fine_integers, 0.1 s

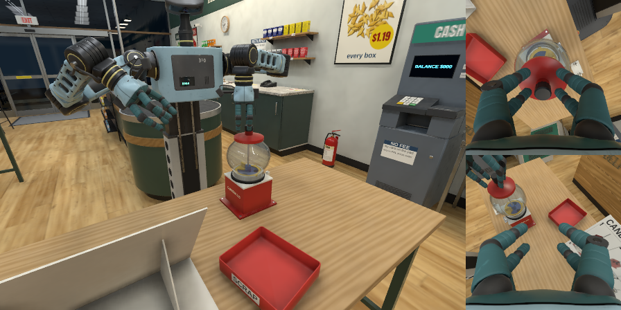R 514 -260 386, 36 64 -68, 87 -49 0, 46, tips 19 -31 131, 19 31 131, -19 31 131, -19 -31 131. L 479 13 318, 0 0 -100, -84 54 0, 37, tips 19 27 131, 19 -27 131, -19 -28 131, -19 27 131. Base. Camera 1100 -418 519, -78 49 -38, 53 85 -1
51369,-26046,38577,-22135,-12876,-9607,4554,1860,-3100,13099,1857,3075,13101,-1857,3115,13103,-1857,-3107,13066,47930,1275,31771,15113,-27495,13,3735,1857,2662,13139,1857,-2694,13112,-1857,-2750,13079,-1857,2740,13088,0,0,0

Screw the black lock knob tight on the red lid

51377,-26059,38570,-22138,-12879,-9603,4593,1860,-3114,13102,1857,3103,13105,-1857,3086,13100,-1857,-3078,13061,48908,959,31711,21965,-22408,4,3767,1857,2660,13112,1857,-2667,13103,-1857,-2726,13079,-1857,2713,13087,-6,12,-3
